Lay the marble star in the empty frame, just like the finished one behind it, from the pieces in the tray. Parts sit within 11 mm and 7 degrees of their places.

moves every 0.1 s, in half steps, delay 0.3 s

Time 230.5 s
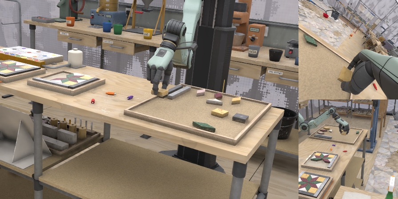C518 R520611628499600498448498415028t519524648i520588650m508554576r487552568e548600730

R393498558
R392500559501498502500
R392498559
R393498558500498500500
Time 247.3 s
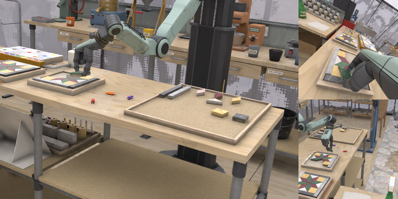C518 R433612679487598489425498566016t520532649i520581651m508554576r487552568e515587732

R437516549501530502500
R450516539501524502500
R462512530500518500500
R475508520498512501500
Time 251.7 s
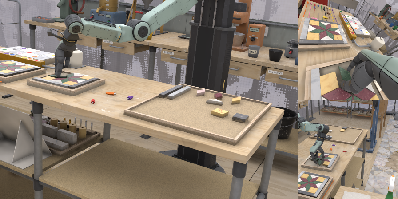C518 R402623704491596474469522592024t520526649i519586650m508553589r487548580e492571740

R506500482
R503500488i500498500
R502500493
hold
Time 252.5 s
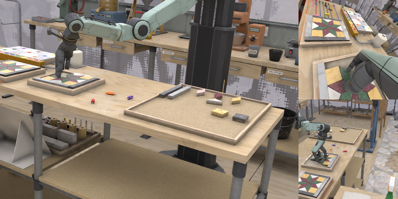C518 R403623699492595470469527591024t520526649i519586650m508553590r487548580e492569738

R500478500i500501500
R500486500
R499492498
R500494500
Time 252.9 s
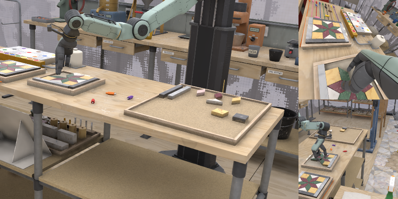C518 R403618699492595469469527591023t520526649i520584649m508553590r487548580e491569738

hold
R500500500
hold
hold
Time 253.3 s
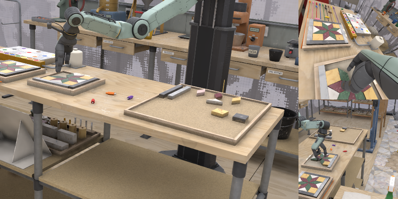C518 R403616699492595469469527591024t520526649i520586650m508553590r487548580e491568738

R515496491500490500500t500498500i500502500
R532492480502480499500t500497500i500503500
R549490472503470500500
R562486462503462500500t500499500
R571488457504456499500
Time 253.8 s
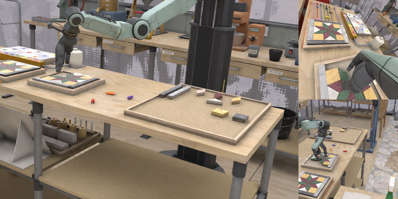C518 R404616699493595469468527591024t520526649i520586650m508553590r487548580e492569738

R576488454504452499500
R578492454504452499500
R577494453503452500500
R577496453503452500500
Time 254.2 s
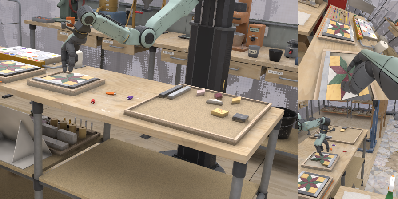C518 R416613692500595470447525581028t519524649i520589650m508553590r487548580e501579737

R577498453504452502500
R577500453504452502500
R579502451503452500500
R577502453503452500500
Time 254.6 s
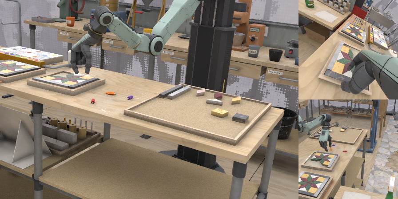C518 R435611680511597476418522553028t519524649i520589650m508553590r487548580e511587736

R577500453501452502500
R579500451501452502500
R579500451501452502500
R577500453500452503500
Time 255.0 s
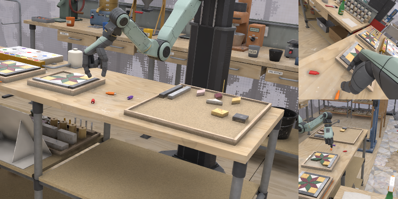C518 R453611670516597485404519520028t519524649i520589650m508553590r487548580e521593735

R577500453500452503500
R578500454501454502500
R577500455500454503500
R571500457500458503500
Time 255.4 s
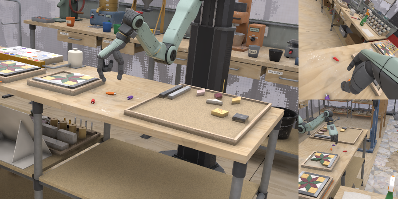C518 R471611659518598492403517483028t519524649i520589650m508553590r487548580e529596735

R562500462500462503500
R552500469498468501500
R544500476498474501500
R532500480498480501500
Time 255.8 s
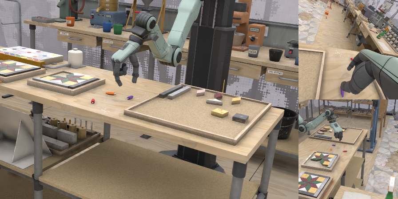C518 R486612651517599499412514454028t519524649i520589650m508553590r487548580e535598733

R525500486500486500500
R512500493
R503500498499498498500
hold
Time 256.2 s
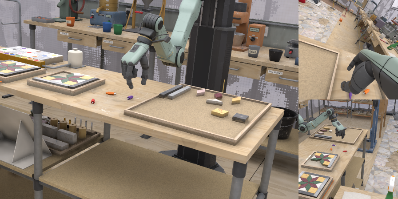C518 R497612644514599503426512434028t519524649i520589650m508553590r487548580e538598732

hold
R498498501
R498490501e500492500
R500476500e500478500
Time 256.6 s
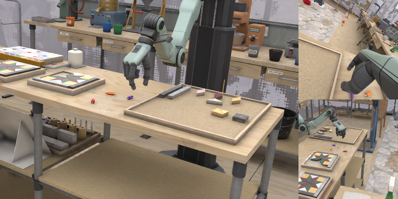C518 R499612643515599503428513431028t519524649i520589650m508553590r487548580e538598732

R500462500e500464500
R501452502e500456497
R500450500e499456496
R500456500e500458497
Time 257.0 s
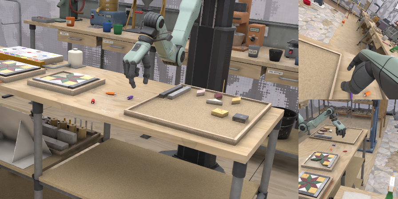C518 R499609643515599503428513431028t519524649i520589650m508553590r487548580e538596731

R500460500e500460500
R500460500e500460500
R500460500e500460500
R500460500e500460500
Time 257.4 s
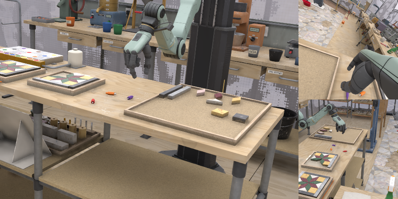C518 R499598643515599503428513431028t519524649i520589650m508553590r487548580e538586731

R500464500e501462502
R500476500e504466505
hold
hold
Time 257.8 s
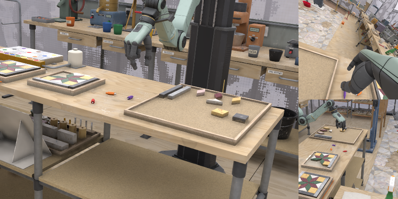C518 R499591643515599503428513431028t519524649i520589650m508553590r487548580e538577731

hold
hold
hold
R515504506500492500500
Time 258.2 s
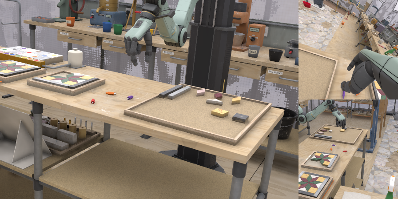C518 R499587643515599503428513431028t519524649i520589650m508553590r487548580e538573732

R531510511500480503500
R549516517500470503500
R560518522500462503500
R568522525497456502500
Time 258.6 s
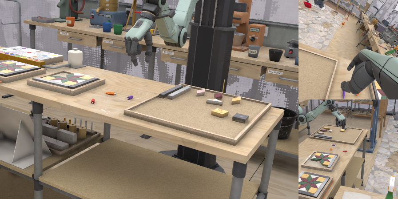C518 R499587643515599503429513431028t519524649i520589650m508553590r487548580e539574732

R574524526497454502500
R575526528498452501500
R576526529498452501500
R576526529498452501500
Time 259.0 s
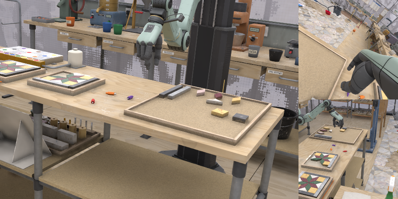C518 R513591648511599505452510413028t519524649i520589650m508553590r487548580e544580740

R575526528498452501500
R575524528497452500500
R575524528497452500500
R575526528497452500500
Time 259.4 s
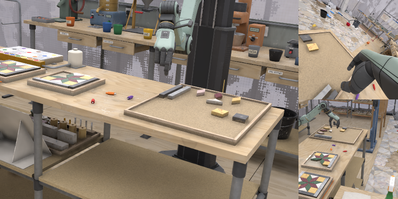C518 R529597654506600507486508401028t519524649i520589650m508553590r487548580e549585749

R575526528496452498500
R575524528496452498500
R575526528496452498500
R576526529496452498500
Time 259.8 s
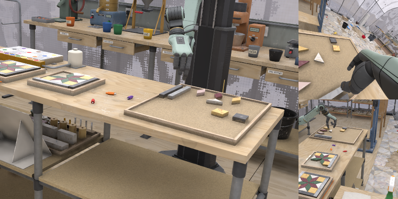C518 R546603661502600506523505403028t519524649i520589650m508553590r487548580e554589756

R575526528496452498500
R573526529499452498500
R571524529499454498500
R565522525498458497500
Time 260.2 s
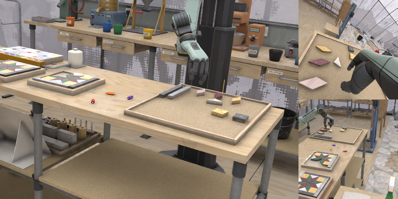C518 R563608667500600502557502418028t519524649i520589650m508553590r487548580e558591762

R559520520498462497500
R549518517499468496500
R541514516500474497500
R530510512499482498500
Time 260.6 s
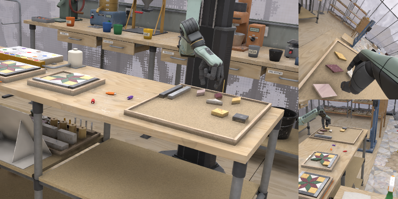C518 R579613673500600500582500442028t519524649i520589650m508553590r487548580e561592764

R519506508499488498500
R511504504
R506502501502496499500
hold
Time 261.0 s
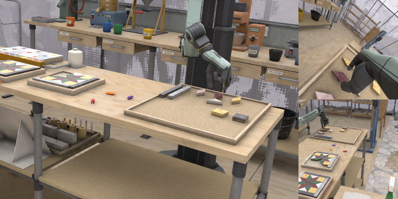C518 R588617676501600499592498460028t519524649i520589650m508553590r487548580e562592764

hold
hold
R498514501
R498528501499500498500
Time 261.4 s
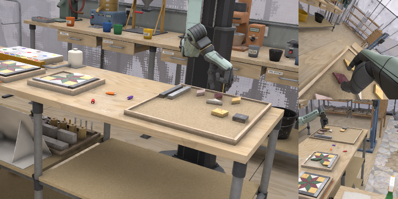C518 R590617677502600500593498464028t519524649i520589650m508553590r487548580e562591763

R500534500
R500530500
R500522500
R500516500
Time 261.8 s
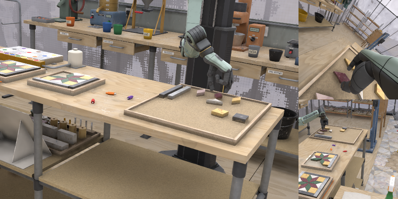C518 R589620677503600499593497464028t519524649i520589650m508553590r487548580e562592765

R500508500
R501504502
hold
hold
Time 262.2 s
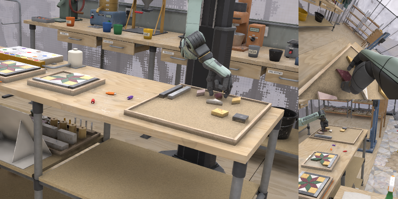C518 R589626677503600499593497464028t519524649i520589650m508553590r487548580e562592766

hold
Rt500504500i500497500
Rt500508500i500493500
Rt500510500i501490500
Rt500499500i500495500
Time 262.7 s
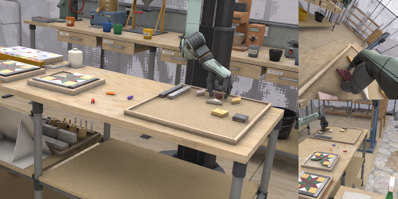C518 R590626677503600499593497464028t519524649i520589650m508553590r487548580e562592766

Rt500503499i500496499m500500499
Rt501511497i501489497m500500497r500500497
Rt502521495i503483495m500499496r500500496
Rt502521495i503482495m500500496
Rt502521495i503481495m500500496r500500496
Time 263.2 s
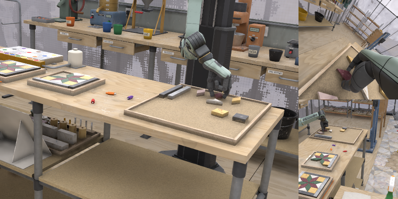C518 R590626677503600499593497464021t519528649i520583650m508553590r487548580e562592766

Rm500500496
Rm500500496r500500497
Rm500500496r500501497
R500486500
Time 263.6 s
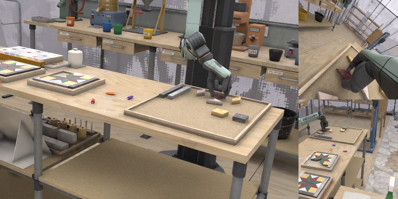C518 R590626677503600499593497464018t520530649i521582650m508553585r487548575e562592766

R500462500m500500496r500501497
R478448504500506500500
R442448510500518500500m500501497r500501497
R408456516500528500500
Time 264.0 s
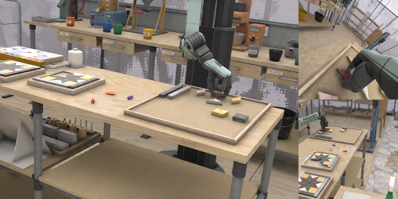C518 R590625677503600499593497464018t520530649i520582650m508553580r487549571e562592766

R386468520500536500500
R376482523500540500500r500501499
R375490522501540502500
R376494523501540502500
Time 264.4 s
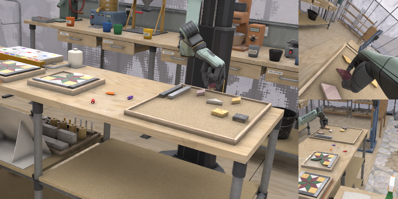C518 R578614679503600498588497453019t520530649i520582650m508554576r487550568e560592767

R373496523501540502500
R373498523501540502500
R373500523501540502500
R372500521502540503500
